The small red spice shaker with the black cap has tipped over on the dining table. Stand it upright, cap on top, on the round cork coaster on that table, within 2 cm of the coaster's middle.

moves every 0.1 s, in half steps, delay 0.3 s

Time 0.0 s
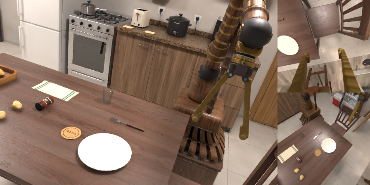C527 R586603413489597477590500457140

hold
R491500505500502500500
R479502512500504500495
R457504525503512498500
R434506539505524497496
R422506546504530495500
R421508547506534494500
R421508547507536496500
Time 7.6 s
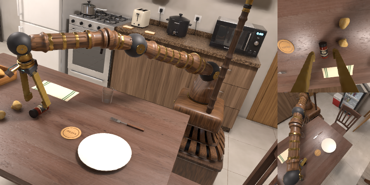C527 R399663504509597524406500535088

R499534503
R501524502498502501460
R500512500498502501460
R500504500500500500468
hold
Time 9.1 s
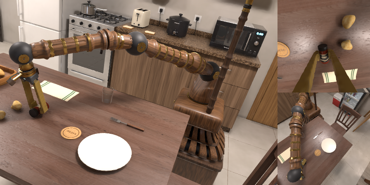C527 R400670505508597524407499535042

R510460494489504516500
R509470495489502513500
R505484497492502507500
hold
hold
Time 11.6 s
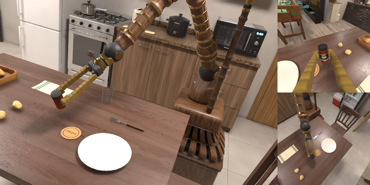C527 R435639482434558452432482571042

R535538477467502515500
R527546482468502517500
R518550487475502512500
R512550493483502507500
R506540494
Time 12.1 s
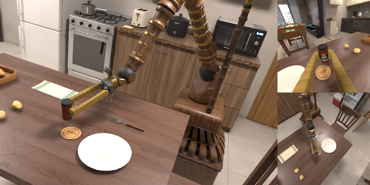C527 R446648475426532440436496577041

R502528496499500498500
R500514500
hold
hold
hold
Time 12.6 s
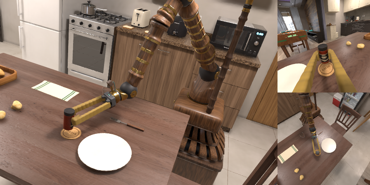C527 R448657474425526439437500577041

R500500500
R500504500
R500508500
R500510500
R500510500
R500510500
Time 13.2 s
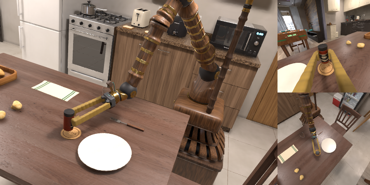C527 R447659474425526439437500577041

R500510500
R500510500
R500508500
R500508500
R501508502
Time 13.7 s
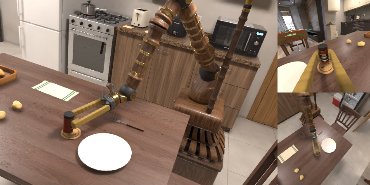C527 R447662474425526439437500577041

R501510502
R500508500
hold
hold
hold
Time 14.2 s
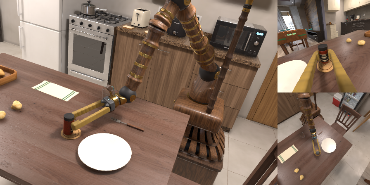C527 R447664474425526439437500577041

R503500501
R505500504
R507500508
R508500509
R510498508
R509498507
R506500506
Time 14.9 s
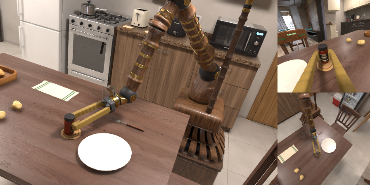C527 R449665475425526439437500577041

R503504505
R502506503
R503506501
R502508499
R500508500
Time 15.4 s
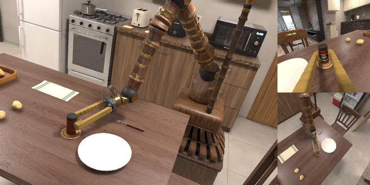C527 R450665477425526439437500577041

R500498500
hold
hold
R501500502
hold
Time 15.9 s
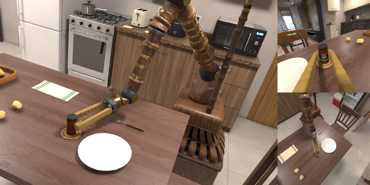C527 R450666476425526439437500577041

hold
R500500500500500500524
hold
hold
hold
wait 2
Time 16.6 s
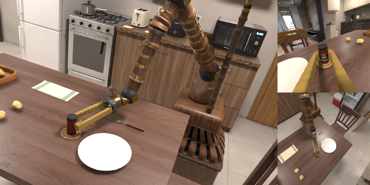C527 R450666477425526439437500577041

hold
hold
hold
R505494504
R512486509
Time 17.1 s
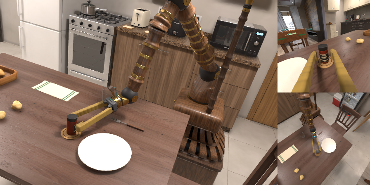C527 R450666477425526439437500577066

R523474519
R532462527
R537452532
R540448532
R539446531
R534446526
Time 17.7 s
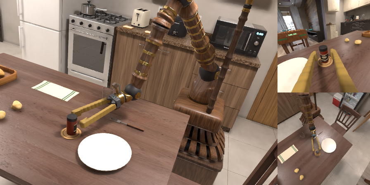C527 R456660482425526439437500577066

R523458519
R514474512
R508486505
hold
R500498500
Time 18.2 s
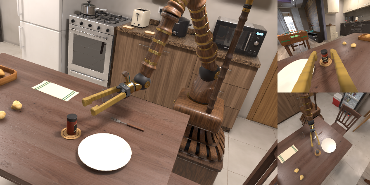C527 R465647489425526439437500577066

hold
hold
hold
hold
hold
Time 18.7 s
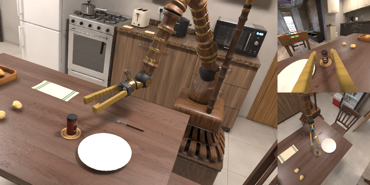C527 R466646489425526439437500577066

hold
hold
hold
hold
hold
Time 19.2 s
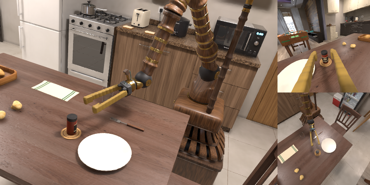C527 R466646489425526439437500577066

done
